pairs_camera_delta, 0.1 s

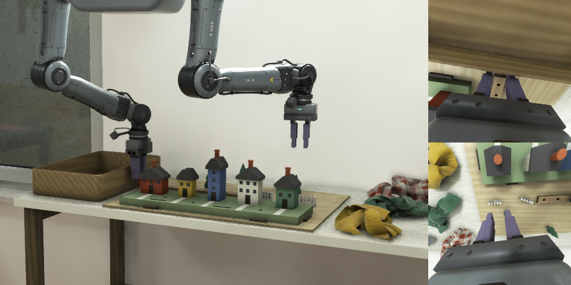R 261 3 2110, -1 99 15, -96 -5 27, 25. L -258 109 2372, -1 99 14, 39 -13 91, 31. Base. Camera 517, 1 -99 -15

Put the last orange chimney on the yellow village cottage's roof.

R: position x=+0 y=+0 z=+0 | L: position x=+1 y=+8 z=+1 | base forward=+0 left=+0 turn_left=+0.0
